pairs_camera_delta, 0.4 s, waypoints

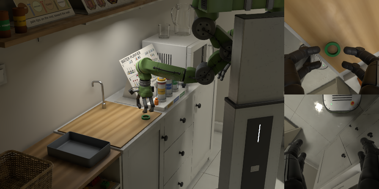R 536 -108 2412, 1 93 38, -96 11 -25, 126, tips 18 -74 147, 18 74 147, -18 74 147, -18 -74 147. L 16 87 2158, 1 92 38, -35 -36 86, 46, tips 19 31 131, 18 -31 131, -18 -30 130, -18 31 131. Base. Camera 1749, -1 -93 -38

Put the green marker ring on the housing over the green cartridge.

R: position x=+1 y=+0 z=+5 rotation rx=-0.2 ry=+0.0 rz=+0.1 | L: position x=+1 y=-2 z=+4 rotation rx=-0.3 ry=+0.0 rz=+0.1 grip=-1 thumb thumb_x=+0 thumb_y=+0 thumb_z=+0 index index_x=+0 index_y=+0 index_z=+0 middle middle_x=+0 middle_y=+0 middle_z=+0 ring ring_x=+0 ring_y=+0 ring_z=+0 | base forward=+0 left=+0 turn_left=+0.0
